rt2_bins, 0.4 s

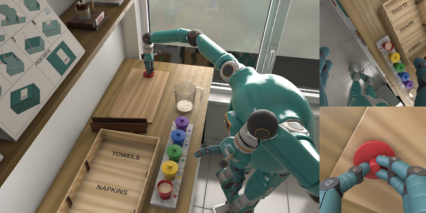R 373 -740 38, 6 0 -100, -13 99 -1, 7, tips 0 -12 145, 12 13 146, -12 12 146. L 440 367 438, 34 -17 -93, 40 -86 31, 126, tips 0 75 145, 12 -74 147, -12 -74 147. Base. Camera 722 814 1170, -19 -71 -67, -96 29 -3

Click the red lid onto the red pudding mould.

0 129 128 134 128 128 128 255 128 128 128 128 128 128 128 128 128 128 128 128 128 128 128 0 128 128 128 128 128 128 128 128 128 128 128 128
